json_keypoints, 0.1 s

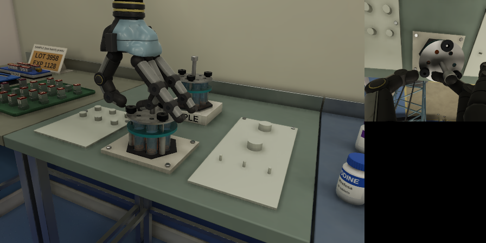R 401 -246 100, -1 0 -100, -21 -98 0, 27, tips 0 -26 158, 30 124 157, 0 24 160, -30 125 157. Camera -119 -462 295, 91 18 -37, 21 -98 4
{"arm": {"points": [401.8, -246.1, 220.3, 405.9, -223.3, 100.3, 396.2, -269.1, 100.4], "thumb": [0.0, -26.3, 157.7], "index": [30.3, 124.5, 157.0], "middle": [0.0, 23.8, 159.9], "ring": [-30.3, 125.0, 156.8]}}

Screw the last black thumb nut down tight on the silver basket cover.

{"arm": {"points": [401.3, -245.7, 220.2, 404.8, -228.2, 100.1, 397.1, -264.6, 100.3], "thumb": [0.0, -21.9, 157.7], "index": [30.3, 124.6, 156.9], "middle": [0.0, 19.3, 159.9], "ring": [-30.3, 124.4, 157.0]}}
